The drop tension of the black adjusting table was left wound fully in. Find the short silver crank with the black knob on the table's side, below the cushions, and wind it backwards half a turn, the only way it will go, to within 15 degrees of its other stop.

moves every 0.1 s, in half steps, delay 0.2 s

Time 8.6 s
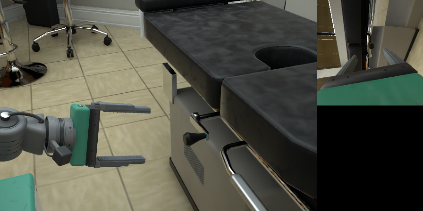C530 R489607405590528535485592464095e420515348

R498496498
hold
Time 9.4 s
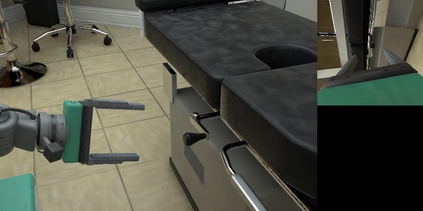C530 R488606405590528534485592464095e420514347

hold
hold
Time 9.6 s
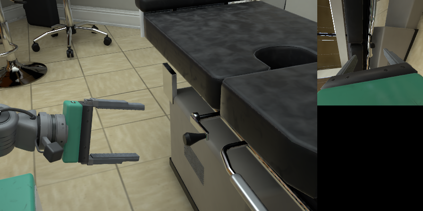C530 R488606405590528534485592464095e420514347

hold
hold
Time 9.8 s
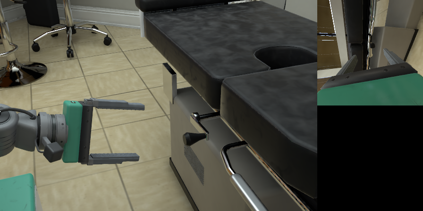C530 R488606405590528534485592464095e420514347

done
